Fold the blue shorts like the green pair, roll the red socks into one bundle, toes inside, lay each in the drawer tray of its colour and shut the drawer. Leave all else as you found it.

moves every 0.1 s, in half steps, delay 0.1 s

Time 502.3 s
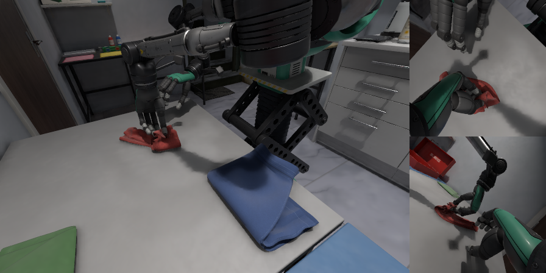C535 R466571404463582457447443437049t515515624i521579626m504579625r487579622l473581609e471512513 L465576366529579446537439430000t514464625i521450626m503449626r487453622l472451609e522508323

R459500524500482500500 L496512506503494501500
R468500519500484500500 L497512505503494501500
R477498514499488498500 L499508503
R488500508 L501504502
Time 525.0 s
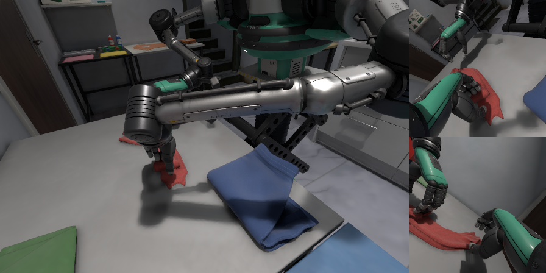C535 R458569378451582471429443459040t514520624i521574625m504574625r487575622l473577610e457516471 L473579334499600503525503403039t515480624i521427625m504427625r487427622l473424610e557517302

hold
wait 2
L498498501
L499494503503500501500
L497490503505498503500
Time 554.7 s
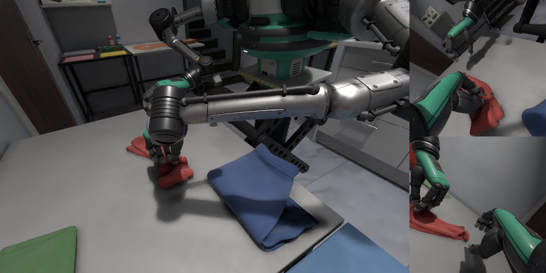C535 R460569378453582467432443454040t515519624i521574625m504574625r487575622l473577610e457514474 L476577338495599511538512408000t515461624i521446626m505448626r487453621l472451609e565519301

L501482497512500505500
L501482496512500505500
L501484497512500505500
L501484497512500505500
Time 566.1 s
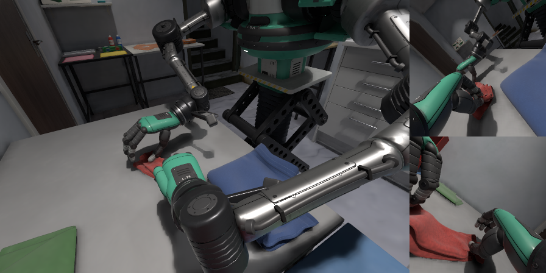C535 R454581343452582469431443456038t518521624i521574625m504574625r487575622l473577610e465523443 L485577317484591539534542416000t515460624i521445627m505448626r487453621l472451609e573527303

R491508511t496488501 L492494513478500490500
R490508514t495487501 L490492516479500492500
R488508514t494487501 L492492515479500492500
R488508516t494487501 L492496515478500490500
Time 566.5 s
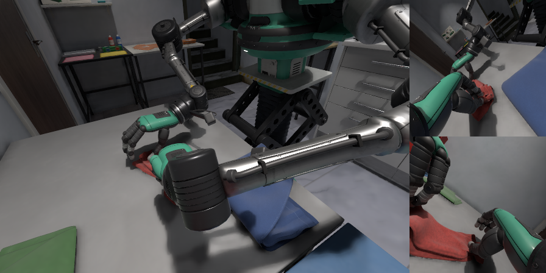C535 R453580344452582469431443456039t518521624i521574625m504574625r487575622l473577610e464523444 L484576319489596527537529412000t515460624i521445627m505448626r487453621l472451609e573524302

R488510514t493487501 L492498515476500491500
R488510514 L491500518476500491500
R487510517 L491500518478500490500
R487510517t494487500 L490502516480500492500
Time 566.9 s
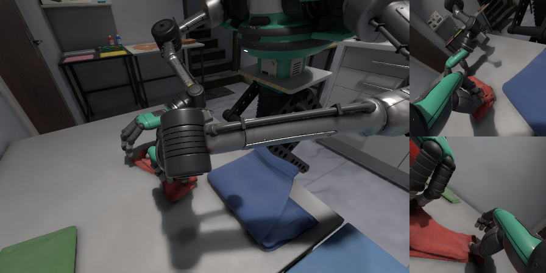C535 R452580347452582469431443456039t516520625i521574625m504574625r487575622l473577610e463522447 L483576321496599510538511408000t515460624i521445627m505448626r487453621l472451609e573522301

R488512516 L492504515483500493500
R490512514 L493504511485500494500
R491510511 L496504508488500495500
R492510509e498496501 L497504505492500496500
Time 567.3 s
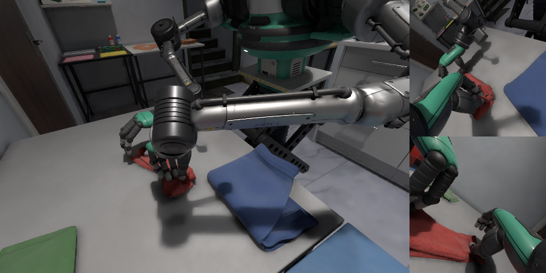C535 R450580349452582469431443456039t514520625i521574625m504574625r487575622l473577610e462522449 L482577324501600498538498408000t515460624i521445627m505448626r487453621l472451609e570521301

Rt496487500
hold
hold
R496510506 L497498503496498499500
R494510508t497487499 L496498506492498496500
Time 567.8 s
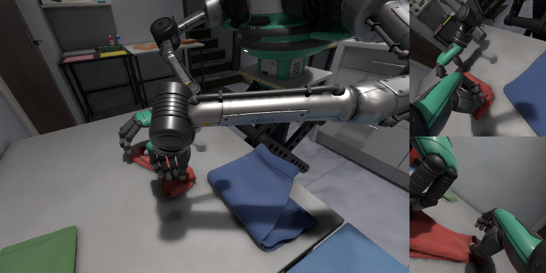C535 R450580349452582469431443456040t514519625i521574625m504574625r487575622l473577610e462521449 L482578324502600497538496408000t515460624i521445627m505448626r487453621l472451609e569521301

R491510511 L493498511488496495500
R490508514 L490500516483496493500e483490499
R488508516 L489500518480496492500
R489508518t497489501 L489500518480496492500
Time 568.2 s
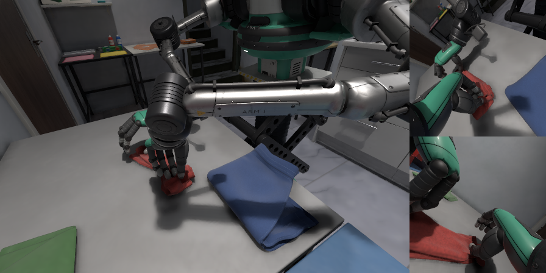C535 R449580351452582469431443456042t515518624i521574625m504574625r487575622l473577610e461521451 L481578326505599489540488409000t515460624i521445626m505448626r487453621l472451609e567521301

R488508516t497490501 L492502520482494491500
R488510516t497491501 L493502517483494493500
R490510514 L494504513485496494500
R491510511t497492501 L494504508490498495500
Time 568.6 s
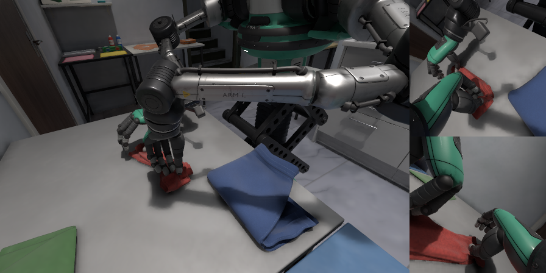C535 R447580354452582469431443456042t515517624i521574625m504574625r487575622l473577610e460520454 L479578329512596475542473414000t515460624i521445626m505448626r487453621l472451609e561520302

hold
L496500501
Rt497491500 L498500501
hold
Rt497492500
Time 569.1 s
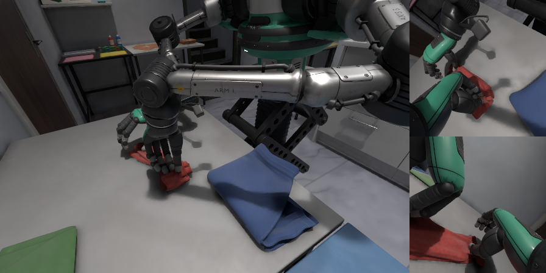C535 R446580354452582469431443456041t515518624i521574625m504574625r487575622l473577610e460520454 L479578330514595472542469415000t515460624i521446626m505448626r487453621l472451609e560520302

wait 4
L499498498505498503500
Rt497493500 L501498497513496506500t503476489i499515494m500505497r500496501l499496501
L503500495523496512500t501496497i500500498m499494499r499486501l499490501
L503502495528498514500t500513500i500488499m499489499r499483501l499479501
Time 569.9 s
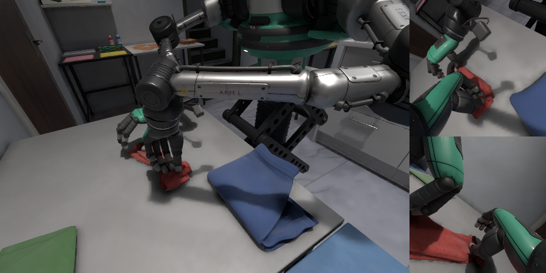C535 R446580354452582469431443456041t515519624i521574625m504574625r487575622l473577610e460520454 L479578330510598481545478413000t515459624i522444626m504446625r487448622l471447610e563521302

L502504493530500515500t500517501i499486499m500485500r500483500l500484500
L501506496530500515500t500518501i500486499m500487500l501491499
R495508504 L501508496532500515500t500508501i500494500m500493501r501494499l501495499
Rt498493501 L499510496532500515500t500502500i500499500
